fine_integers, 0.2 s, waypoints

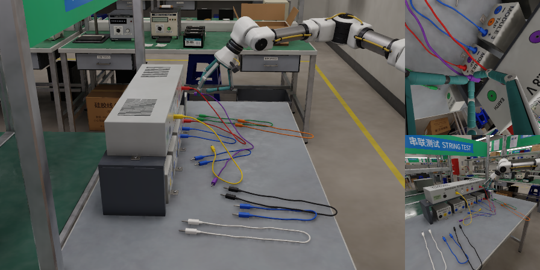R 814 -439 941, 57 -1 -82, 82 0 57, 12, tips 0 -16 168, 10 3 197, -10 3 196. Base. Camera 736 1152 1460, 4 -92 -40, -100 -4 0
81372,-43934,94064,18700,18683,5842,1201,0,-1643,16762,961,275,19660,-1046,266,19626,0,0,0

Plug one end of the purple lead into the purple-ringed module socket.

81454,-43747,85942,18751,18697,5882,0,0,-1625,16781,-128,101,19315,44,31,19271,16,8,2
